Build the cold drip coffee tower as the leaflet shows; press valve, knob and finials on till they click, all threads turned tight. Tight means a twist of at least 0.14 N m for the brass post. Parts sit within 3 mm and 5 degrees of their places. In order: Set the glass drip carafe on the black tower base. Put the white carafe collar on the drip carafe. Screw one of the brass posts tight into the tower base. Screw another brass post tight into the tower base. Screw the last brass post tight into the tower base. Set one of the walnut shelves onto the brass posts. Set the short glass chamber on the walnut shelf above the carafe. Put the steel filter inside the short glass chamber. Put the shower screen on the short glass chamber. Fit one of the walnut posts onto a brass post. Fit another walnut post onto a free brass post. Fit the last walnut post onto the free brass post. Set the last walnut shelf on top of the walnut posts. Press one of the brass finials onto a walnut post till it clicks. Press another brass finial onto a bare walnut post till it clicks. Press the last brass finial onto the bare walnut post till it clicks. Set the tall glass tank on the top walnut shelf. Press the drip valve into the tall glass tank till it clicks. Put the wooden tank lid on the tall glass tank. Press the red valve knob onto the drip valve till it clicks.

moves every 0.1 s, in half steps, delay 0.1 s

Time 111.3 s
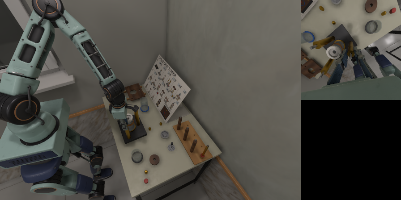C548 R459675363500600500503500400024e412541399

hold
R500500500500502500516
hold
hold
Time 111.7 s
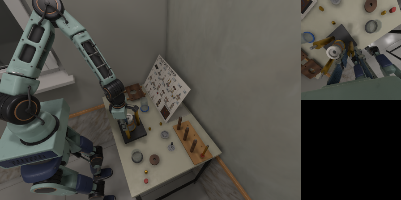C548 R459675363500600500502500400036e412541399

hold
R500498500
R500486500e489496503
R500468500
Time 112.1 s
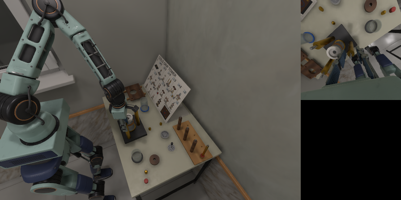C548 R459674363500600500501500400040e411541399

R498450499
R500442500
R500448500
R500464500
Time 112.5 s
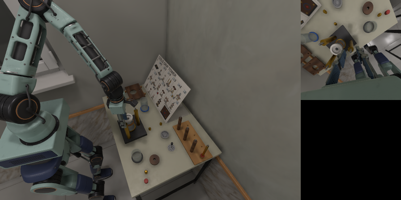C548 R459664363500600500501500400040e405535397

R500482500
R500494500
hold
hold
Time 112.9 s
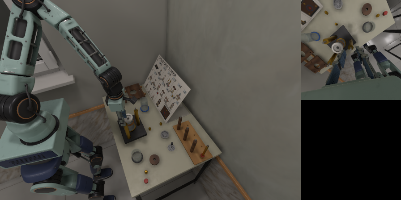C548 R459660363500600500502500400040e402532395

R503490513500478500540
R504482530500454500540
R504480555500428500540e473484491
R502486577500406500540
